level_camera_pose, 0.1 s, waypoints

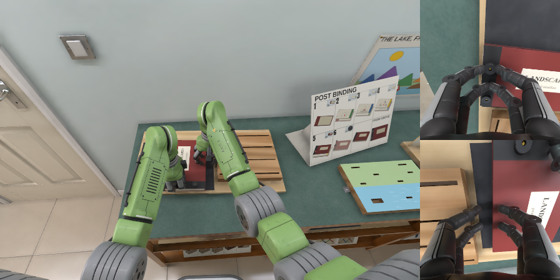R -10 684 459, -6 100 1, -100 -6 -1, 28, tips 18 -22 147, 18 22 146, -18 22 147, -18 -22 146. L -117 681 353, 7 100 0, -8 0 100, 14, tips 19 15 145, 18 -15 145, -18 -5 145, -18 4 146. Base. Camera 733, 0 77 63, 100 0 0
R497671365494600501400494499028t500500500i500500500m500500500r500500500 L471670338507600500492500600014t500500500i500500500m500500500r500500500 B500500500

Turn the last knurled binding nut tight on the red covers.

R498675364496600500400496500036t500501500i500508503m500507503r500501500 L471670337507600499516500599000t499468481i501543470m500541466r500457464
